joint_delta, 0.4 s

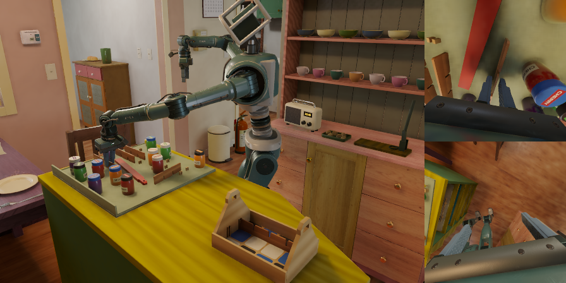R joints 139 62 -124 109 -67 94 -138, 399 -310 302, 0 0 -100, 0 -100 0, 110. L joints 77 34 -90 45 94 -67 153, 637 320 41, 16 -13 -98, 60 80 0, 16. Torso joints 474. Base. Camera 54 1612 624, 9 -93 -34, -100 -10 -1

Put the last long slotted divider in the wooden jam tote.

L497499501499499502499484 B500500500
